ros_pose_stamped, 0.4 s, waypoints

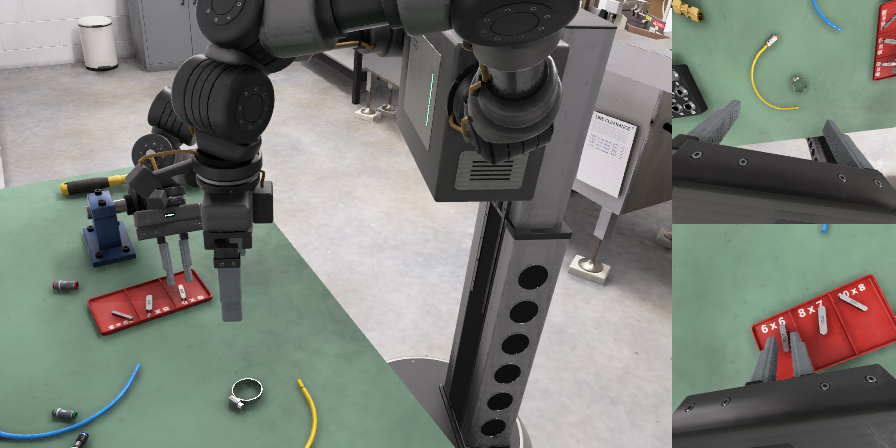R 565 186 33, -15 50 -85, 96 28 0, 18. L 449 476 247, 0 0 -100, 0 -100 0, 110. Camera 407 1024 653, -11 -84 -52, -99 10 4
right_pose: {position: {x: 0.5646, y: 0.1857, z: 0.0333}, orientation: {x: -0.579, y: -0.769, z: -0.162, w: 0.219}}
right_gripper: {position: 0.0182}
left_pose: {position: {x: 0.4494, y: 0.4758, z: 0.2474}, orientation: {x: -1.000, y: 0.000, z: 0.000, w: 0.000}}
left_gripper: {position: 0.1100}

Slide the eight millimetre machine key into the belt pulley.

right_pose: {position: {x: 0.5645, y: 0.1864, z: 0.0196}, orientation: {x: -0.578, y: -0.770, z: -0.162, w: 0.218}}
right_gripper: {position: 0.0175}
left_pose: {position: {x: 0.4494, y: 0.4759, z: 0.2474}, orientation: {x: -1.000, y: 0.000, z: -0.001, w: 0.000}}
